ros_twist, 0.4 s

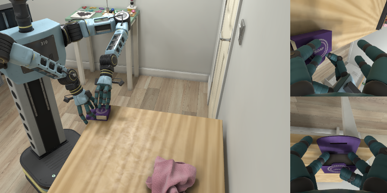R 416 56 10, 32 24 -92, -60 80 0, 96, tips 19 -56 131, 19 56 131, -19 27 131, -19 -27 131. L 468 81 78, 45 -65 -62, 41 -47 78, 67, tips 19 43 131, 19 -40 131, -19 -44 132, -19 43 132. Base. Camera 1266 -487 815, -55 60 -59, 74 68 0

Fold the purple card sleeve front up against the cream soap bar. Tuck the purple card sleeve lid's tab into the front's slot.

right_twist: {linear: {x: -0.081, y: -0.062, z: 0.002}, angular: {x: 0.18, y: -0.25, z: 0.00}}
right_gripper: {position: 0.096}
right_thumb: {thumb_x: 0.000, thumb_y: 0.000, thumb_z: 0.000}
right_index: {index_x: 0.000, index_y: 0.000, index_z: 0.000}
right_middle: {middle_x: 0.000, middle_y: 0.000, middle_z: 0.000}
right_ring: {ring_x: 0.000, ring_y: 0.000, ring_z: 0.000}
left_twist: {linear: {x: -0.001, y: -0.001, z: 0.000}, angular: {x: 0.00, y: 0.00, z: 0.00}}
left_gripper: {position: 0.080}
left_thumb: {thumb_x: 0.000, thumb_y: 0.000, thumb_z: 0.000}
left_index: {index_x: 0.000, index_y: -0.007, index_z: -0.001}
left_middle: {middle_x: 0.000, middle_y: 0.000, middle_z: 0.000}
left_ring: {ring_x: 0.000, ring_y: 0.000, ring_z: 0.000}
cmd_vel: {linear: {x: 0.000, y: 0.000}, angular: {z: 0.000}}
